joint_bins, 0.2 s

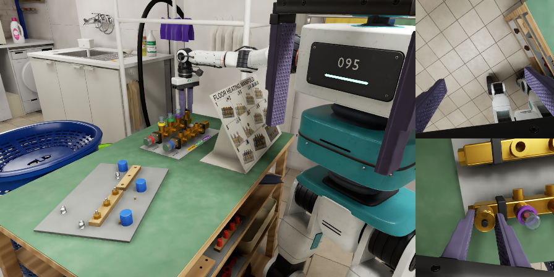R joints 122 115 -109 52 -106 90 20, 91 -801 884, 0 0 -100, 98 17 0, 33. L joints 116 32 -82 79 -71 115 -127, 474 183 1207, 0 0 -100, 0 -100 0, 128. Torso joints 388. Base. Camera 737 354 1328, -51 -76 -41, -83 55 1

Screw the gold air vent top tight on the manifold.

128 128 128 128 128 128 212 1 128 128 128 128 128 128 128 255 128 128 128 128
